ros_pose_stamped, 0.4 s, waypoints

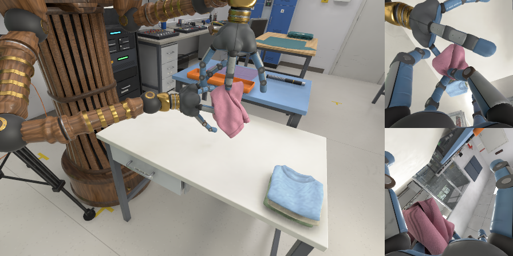R 771 98 892, 65 76 -1, -2 3 100, 195, tips 0 -141 158, 125 0 171, 0 140 161, -110 0 179. L 813 17 993, 0 0 -100, -43 90 0, 0, tips 0 8 177, 74 0 184, -4 -12 178, -115 0 177. Base. Camera 1063 -553 1231, -45 69 -57, 81 58 6
right_pose: {position: {x: 0.7705, y: 0.0981, z: 0.8920}, orientation: {x: 0.235, y: 0.671, z: 0.654, w: 0.257}}
right_gripper: {position: 0.1954}
right_thumb: {thumb_x: 0.0000, thumb_y: -0.1414, thumb_z: 0.1577}
right_index: {index_x: 0.1249, index_y: 0.0001, index_z: 0.1711}
right_middle: {middle_x: 0.0001, middle_y: 0.1401, middle_z: 0.1607}
right_ring: {ring_x: -0.1098, ring_y: 0.0000, ring_z: 0.1793}
left_pose: {position: {x: 0.8127, y: 0.0172, z: 0.9932}, orientation: {x: 0.220, y: -0.975, z: 0.000, w: 0.000}}
left_gripper: {position: 0.0001}
left_thumb: {thumb_x: 0.0000, thumb_y: 0.0082, thumb_z: 0.1773}
left_index: {index_x: 0.0740, index_y: 0.0002, index_z: 0.1837}
left_middle: {middle_x: -0.0042, middle_y: -0.0115, middle_z: 0.1783}
left_ring: {ring_x: -0.1155, ring_y: 0.0000, ring_z: 0.1772}
base: {forward: 0.0000, left: 0.0000, turn_left: 0.000}

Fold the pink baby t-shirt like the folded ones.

right_pose: {position: {x: 0.7680, y: 0.0996, z: 0.8917}, orientation: {x: 0.222, y: 0.682, z: 0.644, w: 0.266}}
right_thumb: {thumb_x: 0.0000, thumb_y: -0.1419, thumb_z: 0.1579}
right_index: {index_x: 0.1252, index_y: 0.0001, index_z: 0.1709}
right_middle: {middle_x: 0.0001, middle_y: 0.1404, middle_z: 0.1604}
right_ring: {ring_x: -0.1101, ring_y: 0.0000, ring_z: 0.1792}
left_pose: {position: {x: 0.8123, y: 0.0174, z: 0.9930}, orientation: {x: 0.168, y: -0.986, z: 0.002, w: 0.000}}
left_gripper: {position: 0.0000}
left_thumb: {thumb_x: 0.0000, thumb_y: -0.0139, thumb_z: 0.1614}
left_index: {index_x: 0.0659, index_y: 0.0002, index_z: 0.1816}
left_middle: {middle_x: -0.0004, middle_y: 0.0235, middle_z: 0.1515}
left_ring: {ring_x: -0.1163, ring_y: 0.0000, ring_z: 0.1769}
